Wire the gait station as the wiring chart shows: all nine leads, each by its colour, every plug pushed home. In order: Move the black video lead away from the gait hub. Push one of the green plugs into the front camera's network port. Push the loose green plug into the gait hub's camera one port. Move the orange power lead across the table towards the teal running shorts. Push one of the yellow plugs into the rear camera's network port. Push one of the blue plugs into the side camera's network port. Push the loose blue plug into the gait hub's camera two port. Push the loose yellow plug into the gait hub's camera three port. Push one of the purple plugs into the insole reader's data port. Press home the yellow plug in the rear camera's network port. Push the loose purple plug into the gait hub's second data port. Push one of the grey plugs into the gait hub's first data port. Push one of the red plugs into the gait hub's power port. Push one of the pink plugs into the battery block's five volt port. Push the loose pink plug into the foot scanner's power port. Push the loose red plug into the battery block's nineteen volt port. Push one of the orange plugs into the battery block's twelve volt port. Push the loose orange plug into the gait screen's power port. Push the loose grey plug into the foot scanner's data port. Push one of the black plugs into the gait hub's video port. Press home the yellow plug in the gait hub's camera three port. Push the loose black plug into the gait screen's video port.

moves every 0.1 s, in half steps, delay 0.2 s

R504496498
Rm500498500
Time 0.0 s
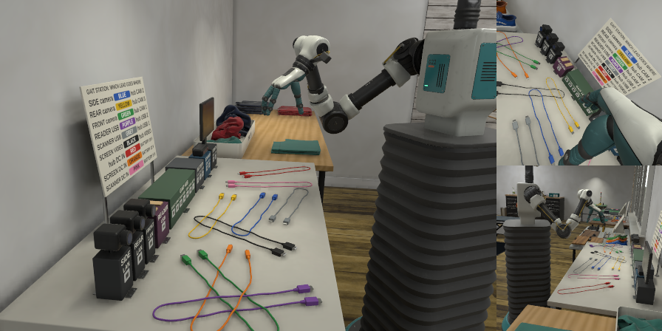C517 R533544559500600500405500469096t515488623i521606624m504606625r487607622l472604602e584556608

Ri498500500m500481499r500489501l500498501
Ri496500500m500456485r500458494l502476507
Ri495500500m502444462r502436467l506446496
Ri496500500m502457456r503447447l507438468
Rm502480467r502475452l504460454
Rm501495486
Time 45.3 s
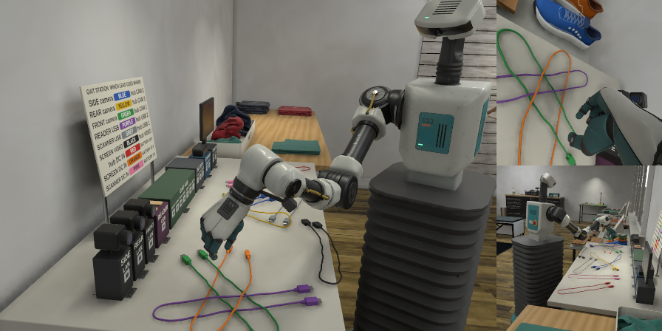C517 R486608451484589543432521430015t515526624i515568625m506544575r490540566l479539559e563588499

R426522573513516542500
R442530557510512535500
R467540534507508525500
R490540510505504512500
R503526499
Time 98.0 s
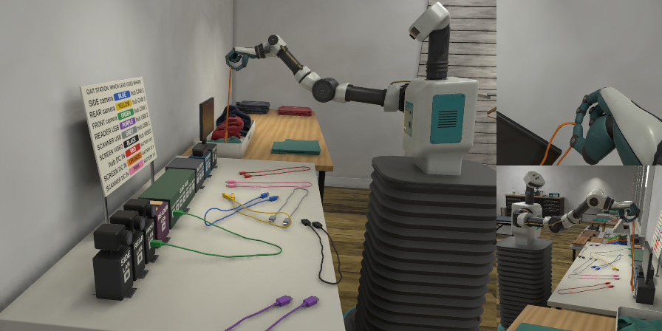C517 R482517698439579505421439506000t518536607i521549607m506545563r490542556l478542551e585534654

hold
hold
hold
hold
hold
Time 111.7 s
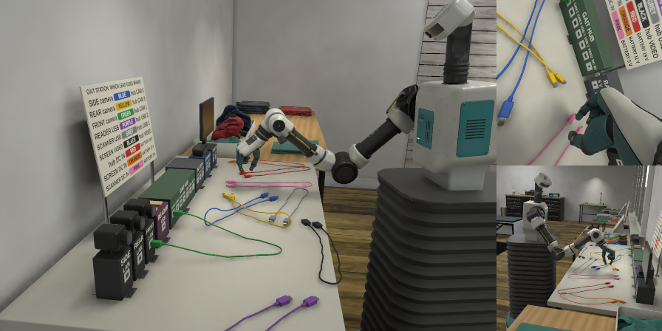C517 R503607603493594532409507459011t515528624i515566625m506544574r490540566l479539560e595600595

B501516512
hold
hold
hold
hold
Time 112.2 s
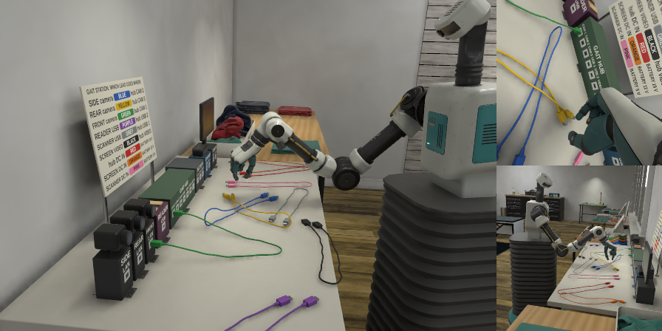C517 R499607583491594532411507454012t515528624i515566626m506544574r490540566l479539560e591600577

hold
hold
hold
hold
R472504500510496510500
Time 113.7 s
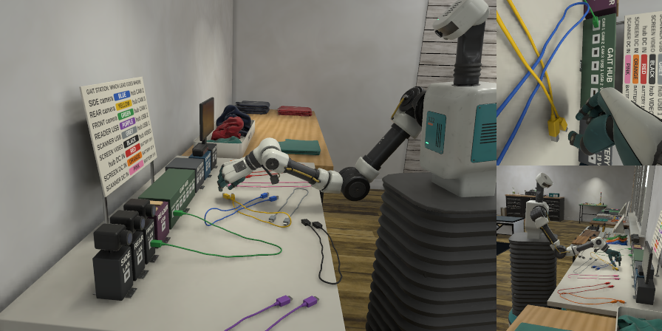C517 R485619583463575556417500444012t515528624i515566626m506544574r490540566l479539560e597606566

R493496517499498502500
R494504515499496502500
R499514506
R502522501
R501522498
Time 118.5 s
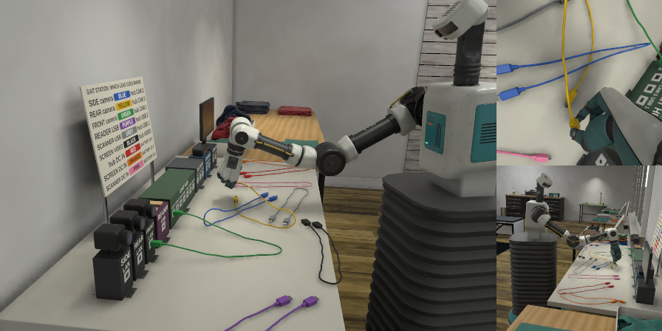C517 R490615585487571569484567427001t515534624i516557626m507544564r490541556l478542551e572582561

R511532509524474486500
R510528506515486495500
hold
hold
hold
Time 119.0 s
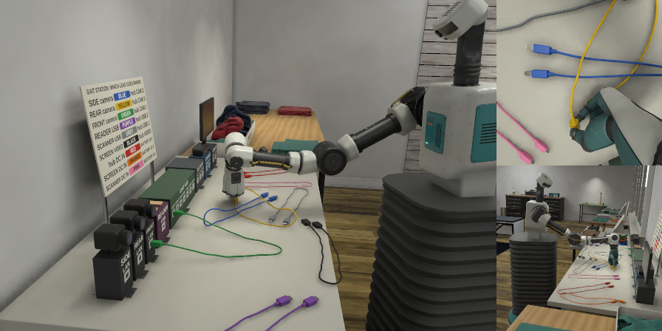C517 R492622588478554581518584449001t515534624i516557626m507545563r490542556l478542551e572581555

Rt503520493i504480492r500501500
R502500497t501505499i501495499r500501500
Rt500498500i499502500r500499500
R502500497t500496500i497504500r500499500
R501498494t500495499i498507499m500500501r500499501l500500501
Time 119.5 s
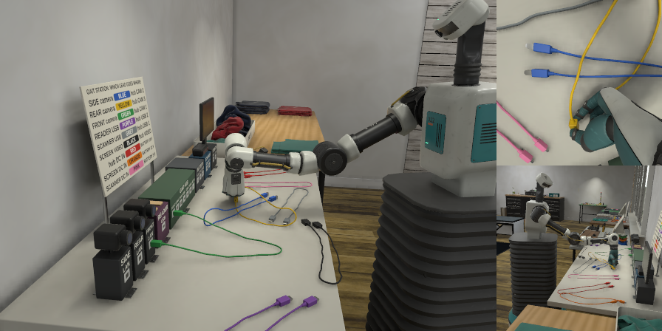C517 R492622588478554581518584449003t515532624i517557626m507545563r490542556l478542551e572580555

R500498491t500496500i498509500m500499505r500499504l500500503
R497500485i497511500m500499504l500499503
R496500479i497513501m500499507r500499507l501498506
R494492474t500501500i497514501m500500504l501499503
R496484475i497515502m500501504r500500504l500500503
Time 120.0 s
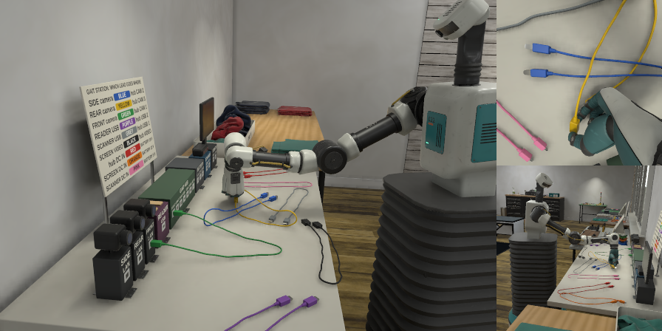C517 R491621587478554581518584449009t515526624i516557623m507544568r490540561l478540555e571578553

R498462483500502500500t500503500i498510502m500500504r500500503l500499503
R503446495t501510498i501494499m500499502r500500501l501499502
R503454502t502519494i504478494m500499499r500500498l501500499
Rt503528489i505469488m500500497
R503494499t500499501i500502501m499500502r500500501l500500501
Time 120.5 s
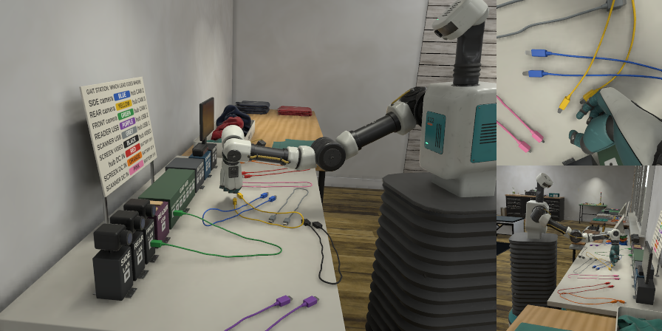C517 R490614583478554581518584449006t515533623i515565625m507543573r490540565l479539559e569576552

Rt499487504i497512504r500500502l500500502
R503494499499502502500t498480504i495517504
R507488508492512509500t499478502i496519501r500500501l500500501
R511484518485526519500i498514500
R511484520479540532500
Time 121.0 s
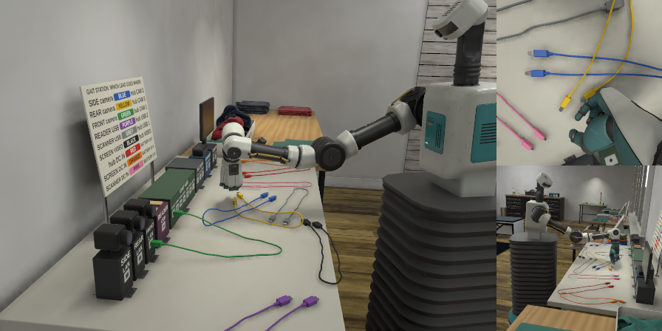C517 R490613584479555581517584448011t515528624i517566625m506543574r490540565l479540559e569576552

R511486518479546541500
R508488514484548548500
R508488514489548551500
R512486516497542546500
R514484520501536539500
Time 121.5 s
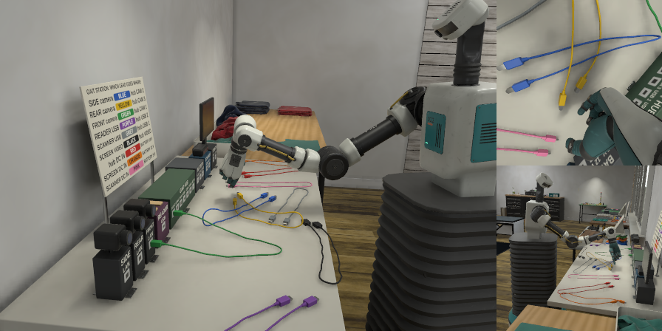C517 R493610589489563577461569439029t515516624i515577625m506543574r490540566l478539560e577589560

R510488515502522524500
hold
hold
hold
B500501500
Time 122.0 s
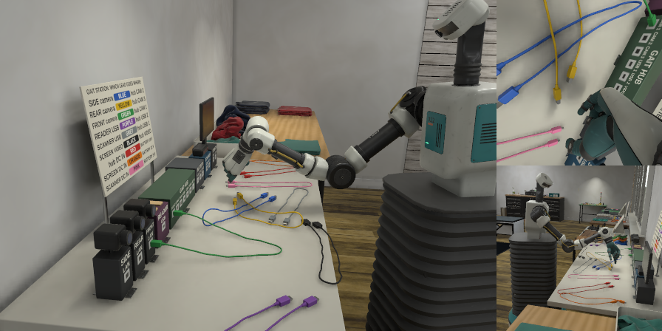C517 R495608592491561579439559447029t515516624i515577625m506543574r490540566l478539560e582594561

B503509500
B506523500
B509533500
B509533501
B506522501
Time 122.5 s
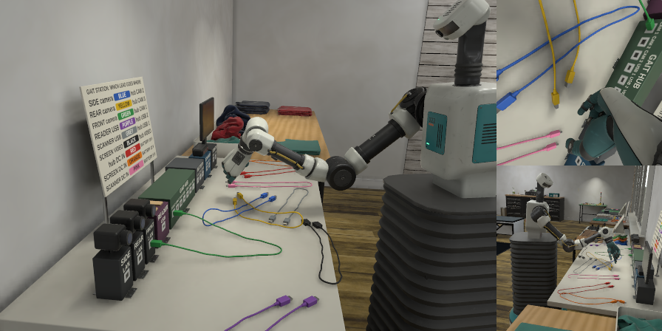C517 R494609587491561579439559447029t515516624i515577625m506543574r490540566l478539560e581594557

hold
hold
R504500514497500501500
hold
hold
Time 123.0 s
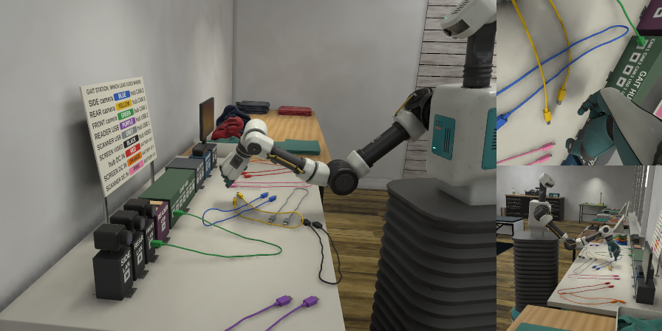C517 R493608579491561579439559447029t515516624i515577625m506543574r490540566l478539560e580594548

hold
hold
R503496502
hold
hold
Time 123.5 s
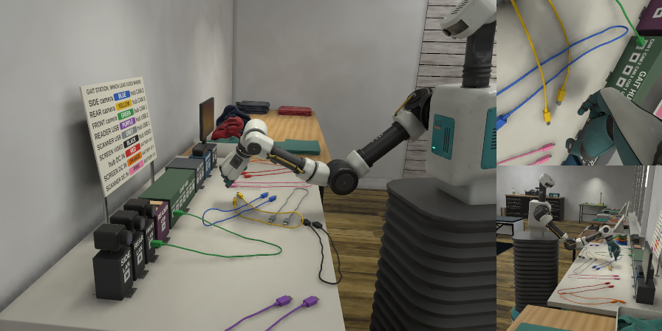C517 R493608578490561579439559447029t515516624i515577625m506543574r490540566l478539560e580594547

R512502516493508512500
R520508534485516526500
R524512539477522540500
R520512530472526549500
R517518519470526552500
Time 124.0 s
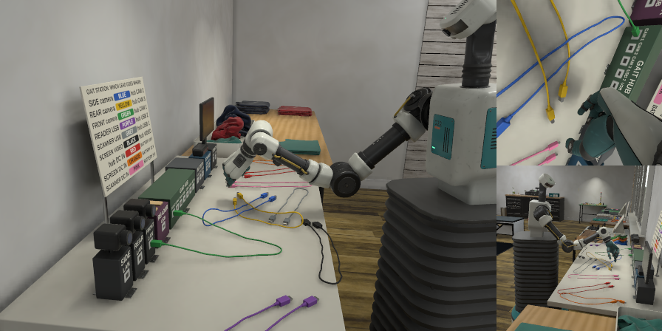C517 R495610584487567574426543449029t515516624i515577625m506543574r490540566l478539560e587600556

R515524511471524550500
R512530502478518538500
R508532498487510523500
R505522496496504511500
hold
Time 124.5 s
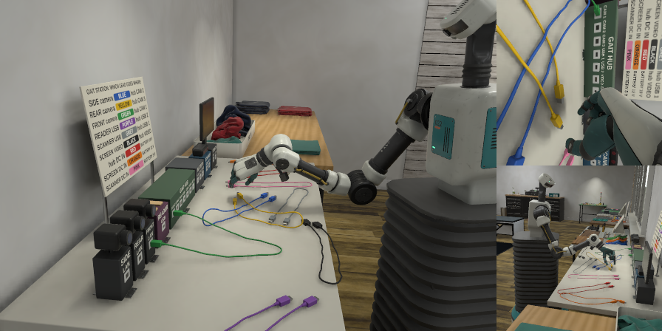C517 R498617586474574562409503458029t515516624i515577625m506543574r490540566l478539560e603609565

hold
hold
R508502498501502498500
R514508499
R519520499500502500500
R518524501
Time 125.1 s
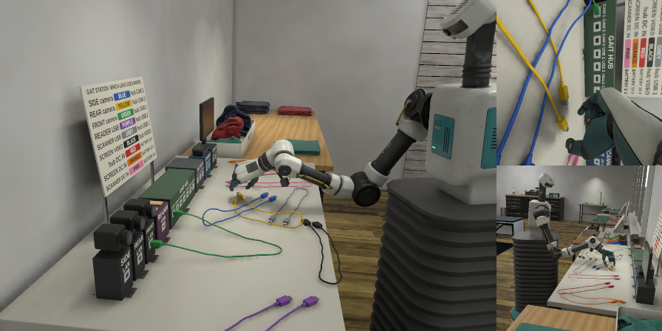C517 R499620586473574562408500460029t515516624i515577625m506543574r490540566l478539560e607611565

R512522500
R507514499
R507504499
R509496500
R512488502
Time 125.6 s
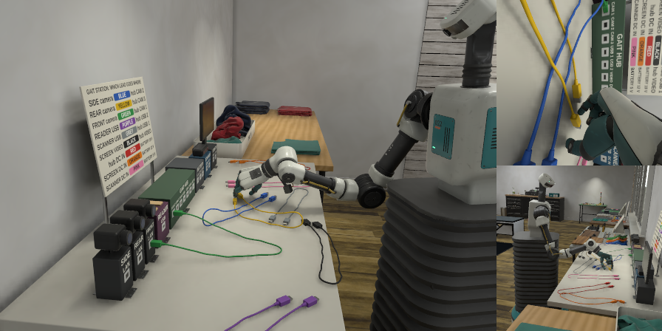C517 R502625586474574562408500461029t515516624i515577625m506543574r490540566l478539560e611613565

R516484504
R519484506
R521486507
R519488506
R514488503
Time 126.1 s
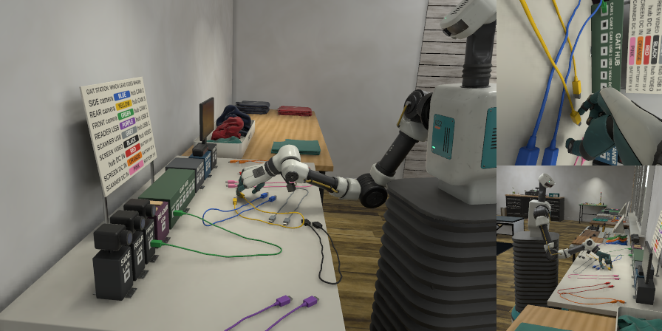C517 R505624587473574562408500461029t515516624i515577625m506543574r490540566l478539560e613613568

R498484499
R481476494
R471478490
R474486490
R483494493
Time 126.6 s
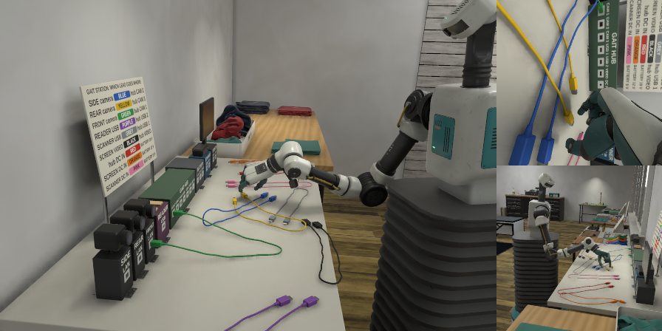C517 R505620588473574562408500460029t515516624i515577625m506543574r490540566l478539560e611612569

hold
R503494499
hold
R503492499t500507500i500495500
R502478501t500512500i500489500
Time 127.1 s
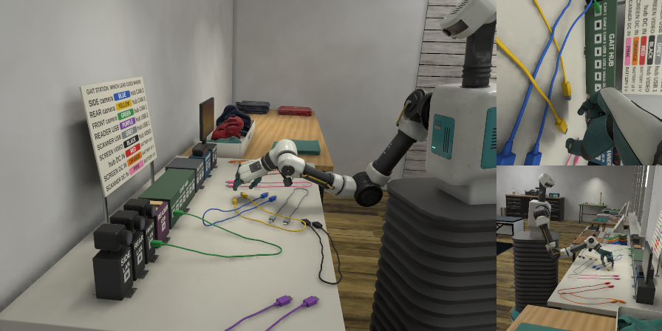C517 R501619587474574562408500461029t515516624i515577625m506543574r490540566l478539560e609611567

R501462505t500502500i500497500
R506452526501500503500t501509499i501492499m500500499r500500499l500500499
R509454544501498505500t500503500i500496500m500501500r500501500l501500500
R511464557t500503500i500496500r500500501
R509474556503500502500t499501501i499498501m500500501r500500501
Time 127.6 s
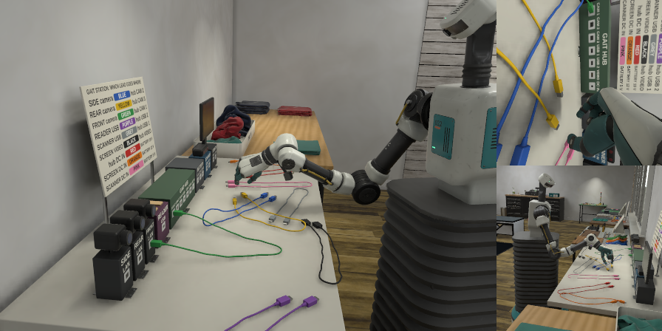C517 R502612591473573562408499460016t515525624i516569625m506543574r490540566l478539559e608608575

R506486533t501510498i501490498m500500499r500500499l500500499
R504492509t500501500i500499500m500500501r500500499l500499500
hold
Ri499504501m500500501l500500501
Rr500500501 B500501500
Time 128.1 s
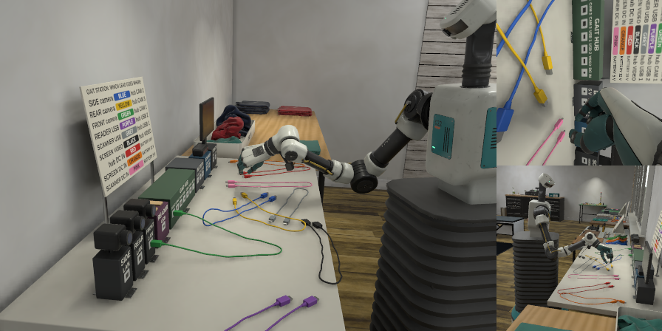C517 R503608600471572563408498460007t515531624i516563625m506543574r490540566l479539559e610605584

B503509500
B507524500
B511538500
B514545500
B514545501
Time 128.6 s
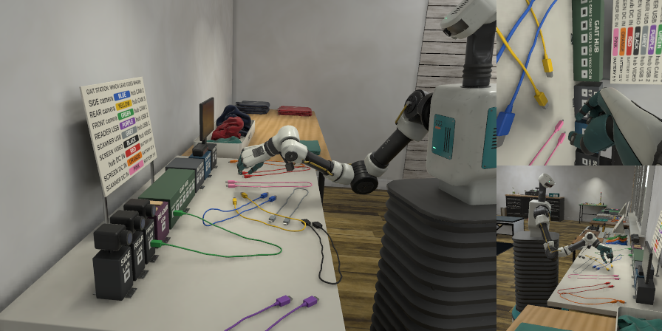C517 R503608597471572563408498460012t515528624i515565625m506544575r490540566l479539560e609605579

R499500502 B511536501
B506520500
hold
R505500512497500501500
hold
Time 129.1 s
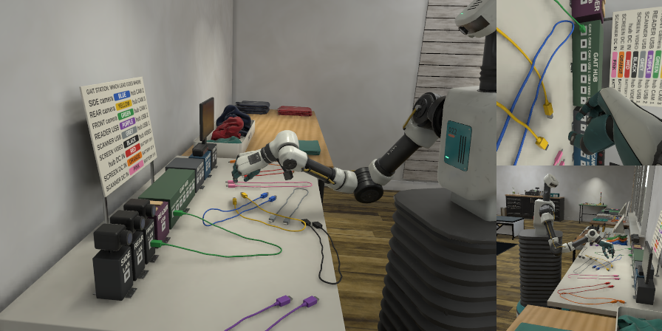C517 R499607574471572564408499460012t515528624i515565625m506544575r490540566l479539560e606605560

hold
hold
hold
hold
hold
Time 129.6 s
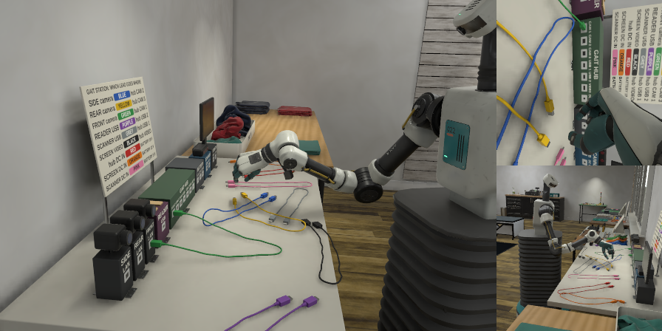C517 R500608575471572563408498460012t515528624i515565625m506544575r490540566l479539560e606605560

R506504529
R509514556501502498500
R513528563498502496500
R513538546495500497500
R510540522497500498500
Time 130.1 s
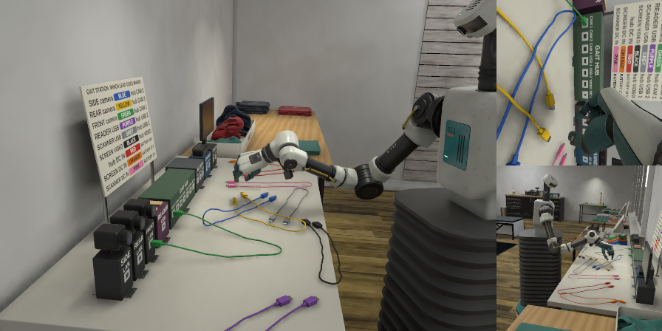C517 R500610582472572563408499461012t515528624i515565625m506544575r490540566l479539560e609603566

R506534501
R504518493
hold
hold
hold
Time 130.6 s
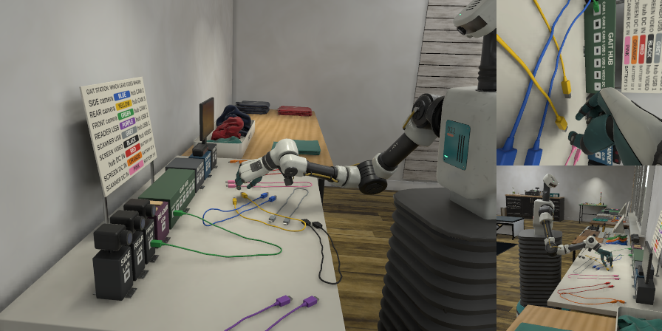C517 R502619587474574561408500461012t515528624i515565625m506544575r490540566l479539560e613602570

R503504495
R503514490
R503520490
R504522493
R505520496
R504516498
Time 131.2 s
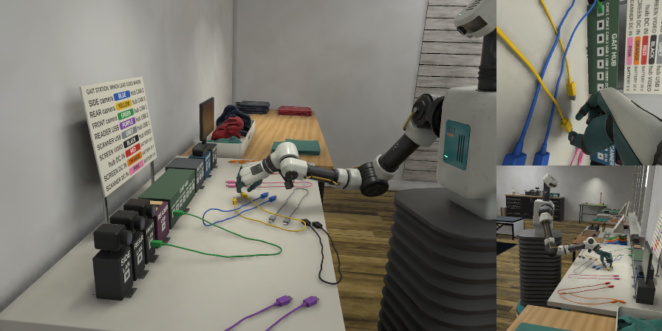C517 R502622586474574561408500461012t515528624i515565625m506544575r490540566l479539560e614603568

R501508498
R501500498
hold
hold
Rt500506500i500495500
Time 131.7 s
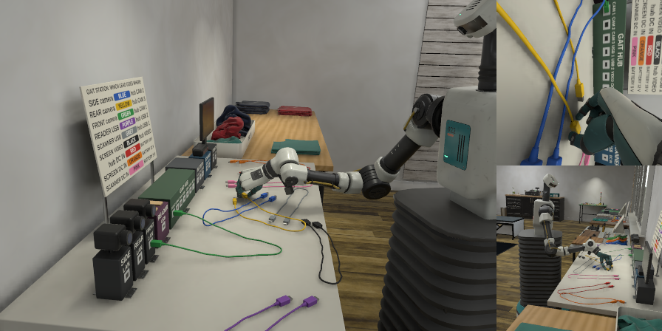C517 R503626586474574561408500461012t515528624i515565625m506544575r490540566l479539560e615604567

hold
hold
Rt501505500i501494500
Rt501504500i501494500
Rt500501500i500498500
Rt501512496i502488495m500500498r500500498l500500498
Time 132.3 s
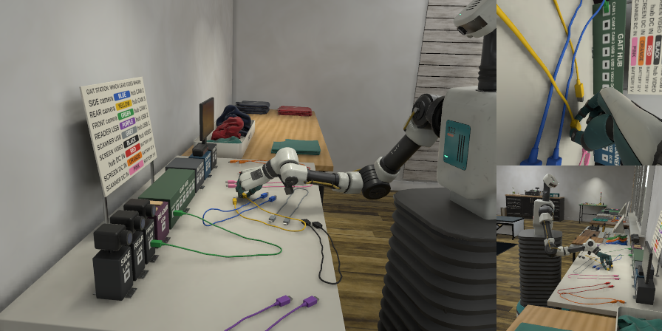C517 R503626586473574561408499461004t515533625i515561626m506543575r490540566l479539560e615604567

Rt502523490i504477489m500500497r500500497
Rt504530486i506470485l501500497
Rt503526489i505474488m500500497r500500497l501501497
R503484499501498498500t503521492i504478491m500500497r500500497
R501460498t503519493i504480492m500500497r500500497l501500498
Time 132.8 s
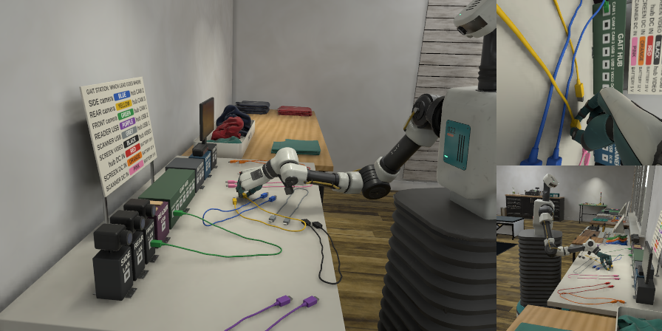C517 R503626586474574561408499461001t515536624i516559625m506544572r490540563l479539557e615604567

R500430488503494499500t502517494i503483494m500500497r500500497l500500498
R501410473505490499500t502512496i501487495m500500497l500500498
R502404455505488499500m500500497r500501497l500500498
R501406438504486498500m500500497l500501498
R500410424502484497500m500500497r500501498l500501498
